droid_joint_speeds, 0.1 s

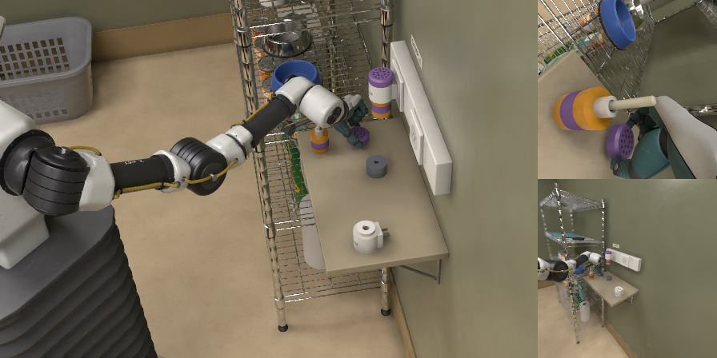R joints 55 6 41 15 -51 -58, 734 -301 28, 30 -36 -88, 77 64 1, 31, tips 15 14 124, 15 76 125, 6 44 65, -10 40 58, -21 40 52. Torso joints 354. Base. Camera -526 -1239 1457, 50 50 -70, 63 -77 -9

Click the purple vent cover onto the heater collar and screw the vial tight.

[-0.56, 0.17, 1.22, -0.07, -0.60, 0.42, 0.83, 0.000, 0.000, 0.000, 0.000, 0.000, 0.000, 0.000, 0.000, 0.000, 0.000, 0.000, 0.000, -0.004, 0.009, -0.002, 0.000, 0.000, 0.000, 0.00]
